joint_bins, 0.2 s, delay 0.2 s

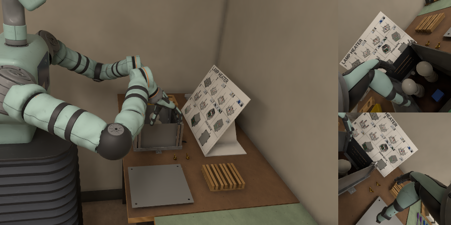R joints 67 45 -53 113 80 -108 101, 502 -92 193, 0 0 -100, 99 10 0, 81, tips 13 -11 103, 20 90 104, 6 90 105. L joints 46 39 -33 114 70 -113 85, 502 143 147, 0 0 -100, -99 10 0, 80, tips 13 6 104, 20 -85 105, 5 -87 105. Torso joints 302. Base. Camera 298 -986 708, 21 86 -46, 98 -19 8

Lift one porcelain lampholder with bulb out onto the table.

128 128 128 128 128 128 128 255 128 128 128 128 128 128 128 128 128 118 125 121 119 107 150 117 203 128 125 128 128 128 128 128 131 128 128 128 128 128
